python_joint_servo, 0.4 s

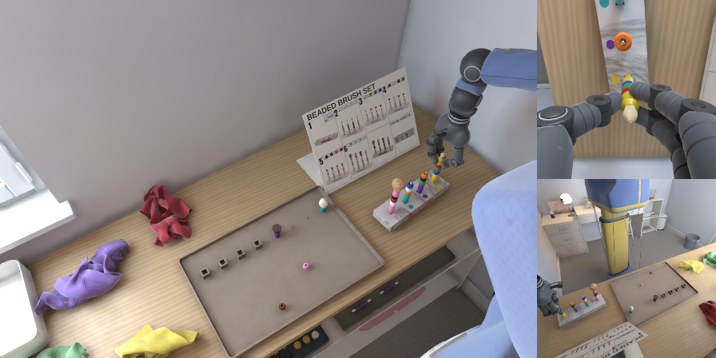R joints 59 87 -81 99 -69 -5 115, 528 -739 155, 0 0 -100, 97 -23 0, 5, tips 0 -15 176, 15 12 177, -15 13 177. Torso joints 881. Base. Camera 133 215 1258, 50 -36 -79, -64 -77 -6
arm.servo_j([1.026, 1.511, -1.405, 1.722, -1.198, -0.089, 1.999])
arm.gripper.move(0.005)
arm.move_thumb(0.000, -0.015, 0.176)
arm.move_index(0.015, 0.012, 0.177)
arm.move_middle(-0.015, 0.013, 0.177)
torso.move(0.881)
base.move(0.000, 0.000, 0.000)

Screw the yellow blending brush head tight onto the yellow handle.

arm.servo_j([0.988, 1.512, -1.364, 1.725, -1.192, -0.090, 2.758])
arm.gripper.move(0.000)
arm.move_thumb(0.000, 0.009, 0.164)
arm.move_index(0.015, -0.005, 0.169)
arm.move_middle(-0.015, -0.002, 0.170)
